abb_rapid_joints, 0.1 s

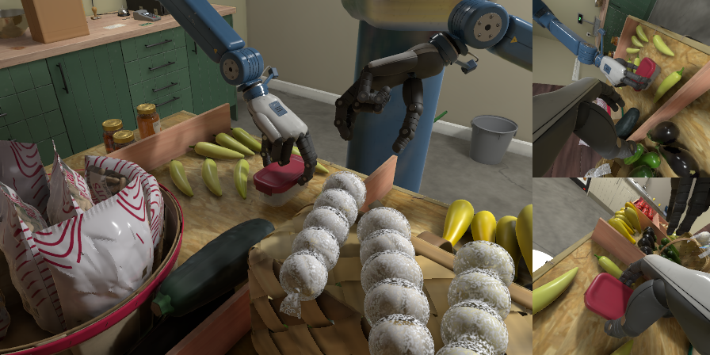R joints -13 86 -41 131 40 -19 4, 348 -336 919, 1 -2 -100, 55 83 -1, 97, tips 21 7 177, 33 125 178, 9 125 178, -14 60 80, -31 60 73. L joints 37 24 -65 126 46 -64 -48, 484 -150 1084, 51 -27 -81, 47 88 0, 88, tips 21 -12 177, 34 -121 178, 9 -121 178, -14 -57 94, -30 -55 85. Torso joints 596. Camera 1270 -272 1467, -84 -11 -53, -11 99 -2
T_ROB_R: MoveAbsJ [-13.4,85.9,-41.1,131.2,39.6,-19.0,4.5], vmax, fine, tool0;
T_ROB_R: g_MoveTo 97.1;
T_ROB_R: Set_thumb [21.3,6.8,176.5];
T_ROB_R: Set_index [33.2,125.0,177.8];
T_ROB_R: Set_middle [9.2,125.5,178.0];
T_ROB_R: Set_ring [-14.3,60.0,79.5];
T_ROB_R: Set_little [-31.4,59.6,72.5];
T_ROB_L: MoveAbsJ [36.7,24.4,-65.1,126.4,46.3,-63.8,-48.4], vmax, fine, tool0;
T_ROB_L: g_MoveTo 88.0;
T_ROB_L: Set_thumb [20.8,-11.6,176.5];
T_ROB_L: Set_index [33.9,-120.8,177.8];
T_ROB_L: Set_middle [9.2,-120.9,177.6];
T_ROB_L: Set_ring [-14.1,-57.2,94.1];
T_ROB_L: Set_little [-30.2,-55.4,84.8];
Set_torso [595.8];

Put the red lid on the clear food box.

T_ROB_R: MoveAbsJ [-13.3,85.9,-41.2,131.2,39.7,-19.0,4.4], vmax, fine, tool0;
T_ROB_R: g_MoveTo 103.7;
T_ROB_R: Set_thumb [21.4,3.2,176.5];
T_ROB_R: Set_index [33.3,128.7,177.8];
T_ROB_R: Set_middle [9.2,129.2,178.0];
T_ROB_R: Set_ring [-14.6,60.4,79.1];
T_ROB_R: Set_little [-30.6,59.1,72.8];
T_ROB_L: g_MoveTo 88.1;
T_ROB_L: Set_thumb [20.9,-12.1,176.5];
T_ROB_L: Set_index [33.9,-120.7,177.8];
T_ROB_L: Set_middle [9.2,-120.5,177.7];
T_ROB_L: Set_ring [-14.1,-57.1,93.5];
T_ROB_L: Set_little [-29.8,-55.5,85.0];
